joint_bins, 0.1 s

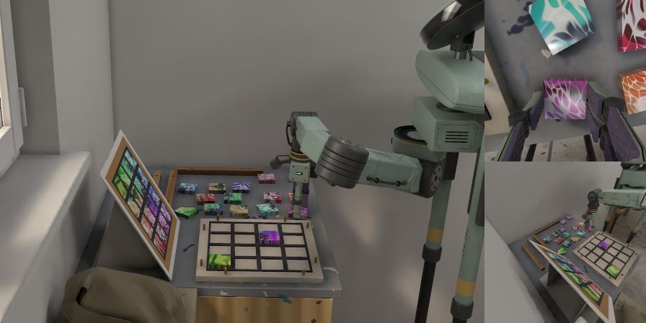R joints -52 109 79 140 70 82 -76, 506 -112 23, 0 0 -100, -21 -98 0, 49. Torso joints 543. Base. Camera 707 1609 847, -2 -93 -37, -100 1 3

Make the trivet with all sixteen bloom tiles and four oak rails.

127 129 124 127 124 130 130 85 128 128 128 128
